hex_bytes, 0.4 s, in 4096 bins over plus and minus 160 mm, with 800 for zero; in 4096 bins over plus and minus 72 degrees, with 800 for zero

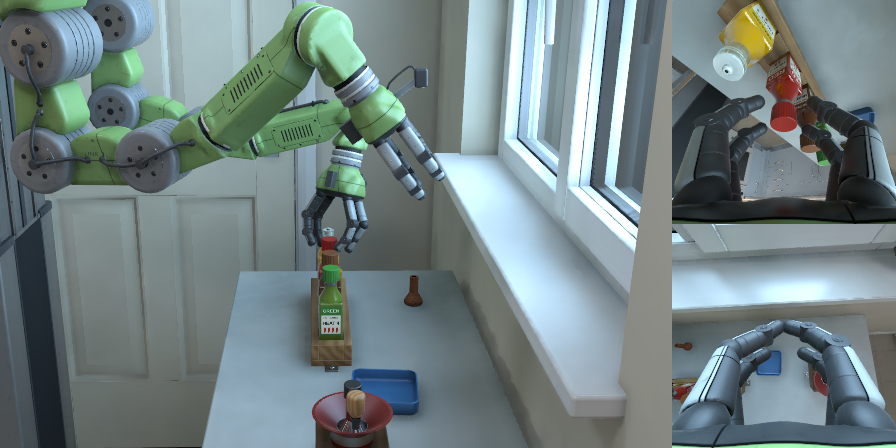R 130 322 1148, 61 79 0, 0 0 -100, 0, tips 18 -6 146, 18 7 145, -18 24 146, -18 -24 146. L -9 555 1523, -19 94 -29, 84 1 -54, 45, tips 20 32 146, 18 -29 147, -18 -28 147, -18 31 147. Base. Camera 719, 0 32 95, 100 -1 0

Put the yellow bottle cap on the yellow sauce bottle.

800800800800800800FFF8008008008008008008008008008008008007F08067AA7FF8077F1A7B800800800800800800800800800800800800800800800
